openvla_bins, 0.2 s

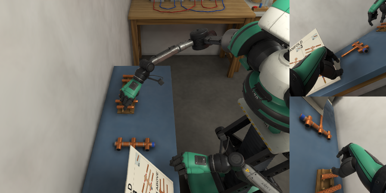R -85 46 1050, -31 70 64, -45 48 -75, 23, tips 15 20 124, 15 73 125, 6 43 74, -10 41 65, -21 40 59. L 124 270 814, -51 52 69, 85 40 33, 13, tips 15 -27 124, 15 -67 125, 6 -44 74, -10 -40 66, -21 -39 60. Base. Camera 837, -3 -72 -69

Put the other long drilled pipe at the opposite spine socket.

125 107 157 151 92 115 60 128 128 128 128 128 128 128 128 128 128 127 129 128 128 128 128 128 128 128 128 128 36 128 128 128 128 128 128 128 128 128 128 128 128 128 128 128 128 128 128
